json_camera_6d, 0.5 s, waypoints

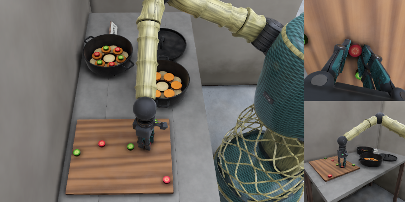R -24 172 1350, 0 63 78, -34 73 -59, 29. Base. Camera 1993, 0 -63 -78
{"arm": {"position": [-0.024, 0.172, 1.350], "rotation": [0.942, 0.260, -0.214, -0.337, 0.732, -0.592], "gripper": 0.029}, "base": [0.000, 0.000, 0.000]}

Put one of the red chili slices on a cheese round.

{"arm": {"position": [-0.024, 0.147, 1.328], "rotation": [0.941, 0.260, -0.214, -0.337, 0.732, -0.592], "gripper": 0.028}, "base": [0.001, 0.000, 0.000]}
